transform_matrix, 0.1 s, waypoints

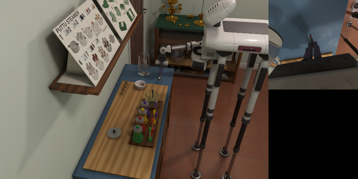R 551 -260 829, 1 27 -96, -100 0 -1, 7. Base. Camera 353 1681 2113, 18 -78 -60, -98 -21 -2
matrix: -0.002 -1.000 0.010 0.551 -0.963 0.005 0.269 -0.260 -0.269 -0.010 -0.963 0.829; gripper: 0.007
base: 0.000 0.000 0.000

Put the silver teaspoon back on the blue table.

matrix: -0.001 -1.000 0.011 0.550 -0.963 0.004 0.269 -0.256 -0.269 -0.010 -0.963 0.814; gripper: 0.000
